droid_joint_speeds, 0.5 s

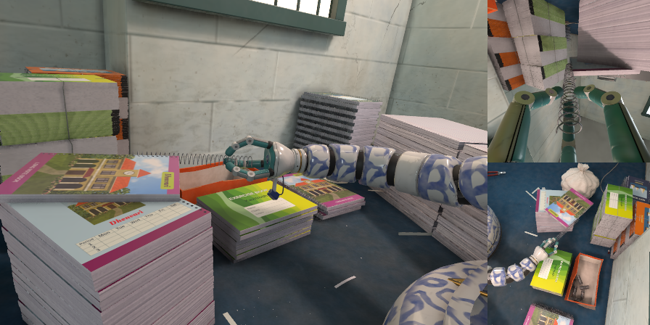R joints 1 2 3 19 99 -22 -157, 694 67 243, 45 89 0, -76 38 53, 19, tips 0 -18 146, 16 9 145, -14 8 145. Torso joints 46. Camera 140 490 480, 73 -61 -33, -61 -78 9

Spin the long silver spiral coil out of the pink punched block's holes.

[-0.10, 0.00, 0.05, -0.01, 0.14, 0.02, 1.38, 0.80, 0.000, -0.026, 0.009, 0.023, 0.018, 0.009, -0.022, 0.014, 0.010, 0.002]
